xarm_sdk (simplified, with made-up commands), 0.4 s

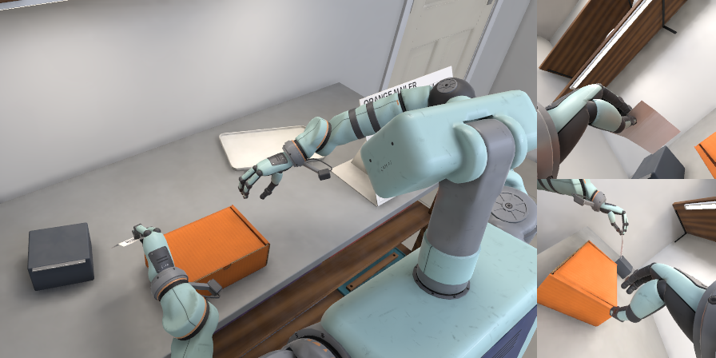R 535 -102 937, 10 36 -93, 24 90 37, 36, tips 13 15 104, 18 64 105, 3 64 105. L 505 191 985, 88 -1 -47, -47 0 -88, 0, tips 13 -36 103, 18 -43 105, 4 -43 105. Base. Camera -92 443 1669, 57 -53 -63, -61 -78 10
right.set_servo_cartesian([535.4, -102.5, 937.2, 158.1, -0.1, 164.8])
right.set_gripper_position(380)
right.move_thumb(12.5, 15.2, 104.4)
right.move_index(18.0, 63.9, 105.4)
right.move_middle(3.3, 63.8, 105.2)
left.set_servo_cartesian([505.3, 190.7, 985.2, -118.1, -0.2, -90.7])
left.set_gripper_position(0)
left.move_thumb(13.2, -36.1, 103.4)
left.move_index(17.9, -43.0, 105.0)
left.move_middle(3.8, -43.5, 105.1)
base.move(0.0, 0.0, 0.0)

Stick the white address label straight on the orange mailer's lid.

right.set_servo_cartesian([535.7, -102.4, 937.0, 158.2, 0.0, 164.7])
right.set_gripper_position(382)
right.move_thumb(12.6, 15.0, 104.4)
left.set_servo_cartesian([502.1, 184.0, 985.6, -118.2, -0.1, -89.8])
left.move_thumb(15.9, -57.6, 92.3)
left.move_index(15.8, -25.5, 96.0)
left.move_middle(4.1, -34.2, 100.0)
